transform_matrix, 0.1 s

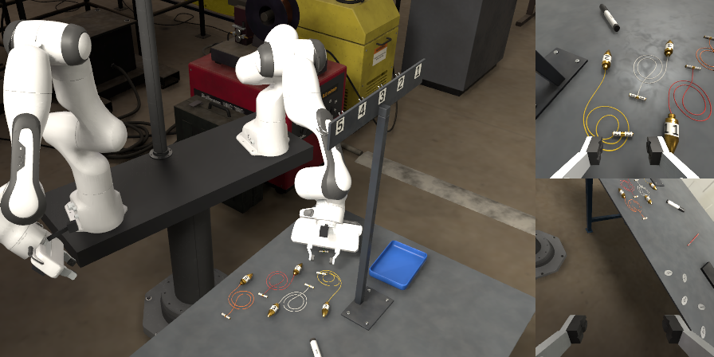R 372 -578 164, 47 54 -70, 88 -31 35, 80. L 675 51 50, 45 -60 -66, -79 -61 1, 46. Camera 1590 -915 1259, -63 52 -57, 63 77 1
right matrix: 0.031 0.884 0.466 0.372 0.782 -0.312 0.540 -0.578 0.622 0.348 -0.701 0.164; gripper: 0.080
left matrix: 0.406 -0.795 0.452 0.675 -0.521 -0.607 -0.600 0.051 0.751 0.009 -0.660 0.050; gripper: 0.046

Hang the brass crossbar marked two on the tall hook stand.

right matrix: 0.030 0.884 0.466 0.372 0.782 -0.311 0.540 -0.578 0.623 0.348 -0.701 0.164
left matrix: 0.404 -0.789 0.462 0.678 -0.516 -0.614 -0.597 0.050 0.755 0.002 -0.656 0.048
